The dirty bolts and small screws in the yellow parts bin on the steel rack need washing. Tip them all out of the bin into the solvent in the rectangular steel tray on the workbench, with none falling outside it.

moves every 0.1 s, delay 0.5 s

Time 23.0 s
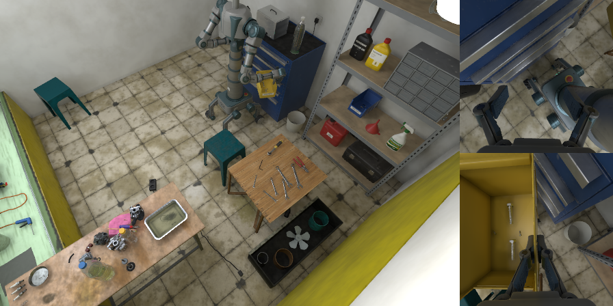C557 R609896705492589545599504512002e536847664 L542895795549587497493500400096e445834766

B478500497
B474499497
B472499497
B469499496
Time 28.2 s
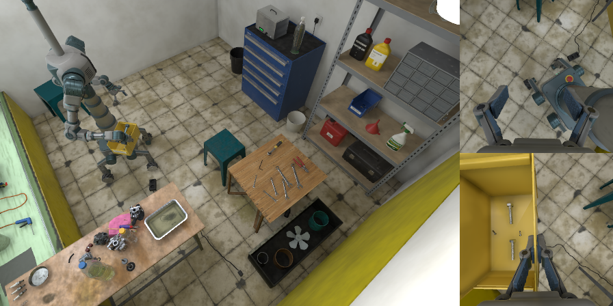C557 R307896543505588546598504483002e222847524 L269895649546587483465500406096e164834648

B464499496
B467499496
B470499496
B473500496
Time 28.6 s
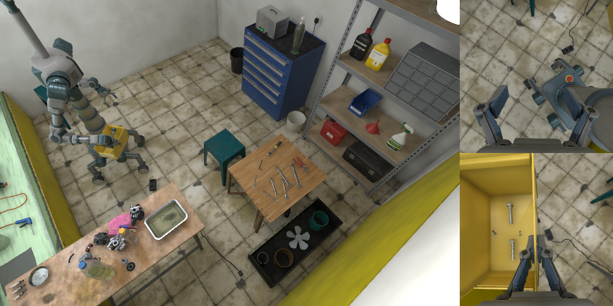C557 R286896535506588546598504481002e202847519 L250895642545587483464501407096e145834644

B476500497
B479500498
B483500498
B486500498
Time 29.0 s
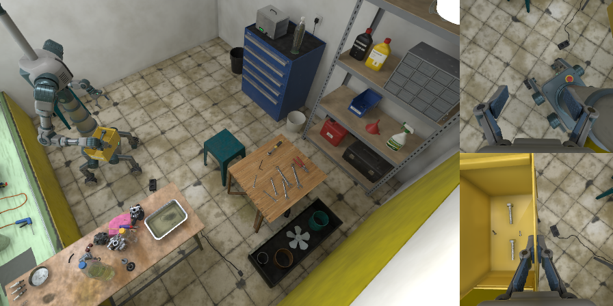C557 R272896531506588546598504480002e190847515 L237895638545587482462500407096e134834641

B490499498
B493499499
hold
B499498500
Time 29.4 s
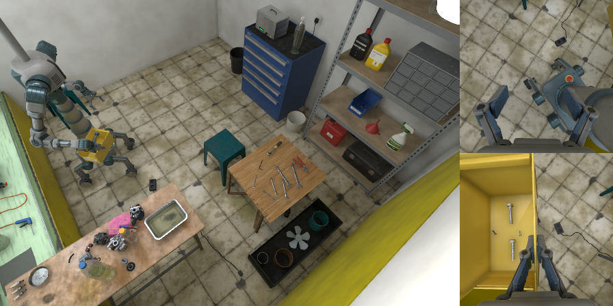C557 R261896527507588546598504479002e178847513 L227895634545587482462500408096e124834639

B501492501
B502483502
B504473503
B505463504
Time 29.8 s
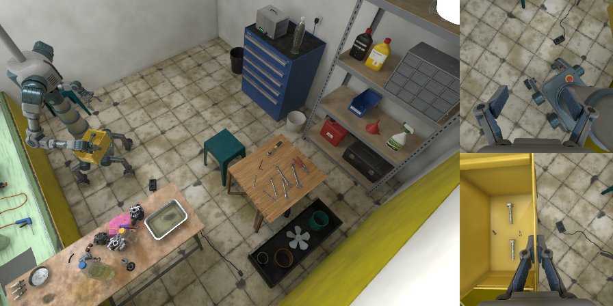C557 R256896526507588546598504479002e173847511 L222895633545587481461500408096e120834638

B506455505
B506449506
B507444507
B508440507
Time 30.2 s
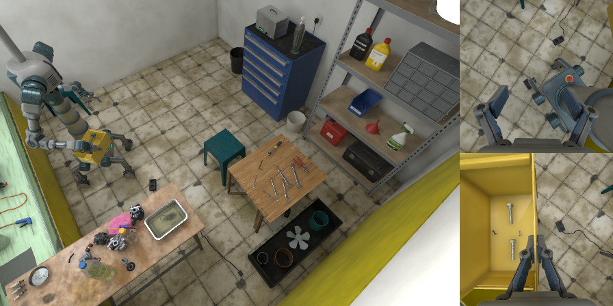C557 R257895523507589545598503479002e176847505 L223895630545587481461500408096e122834631

B509437507
B509434508
B510433508
B510433508
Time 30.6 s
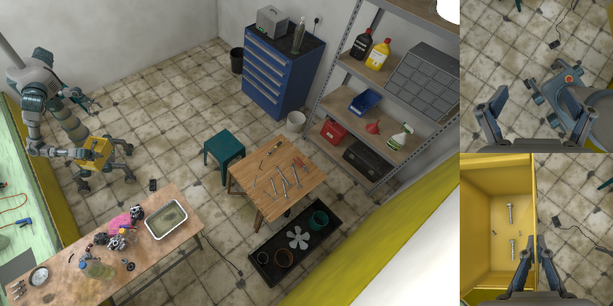C557 R266896503506589546598504481002e186847484 L231895610545587482463500407096e129834608

B509434507
B508436507
B508441507
B507447507
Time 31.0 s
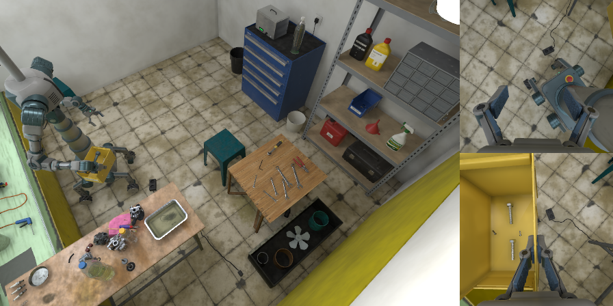C557 R279896479505589546598504483002e199847457 L241895585546587483465500406096e140834581

B506453506
B505460504
B504468503
B503477503
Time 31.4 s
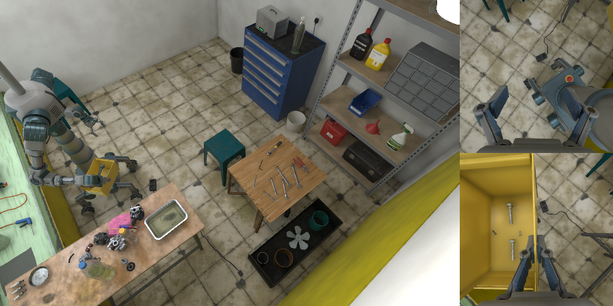C557 R291896457504588547599504485002e209847437 L251895562546588484467500406096e148834560

B502486502
hold
hold
hold
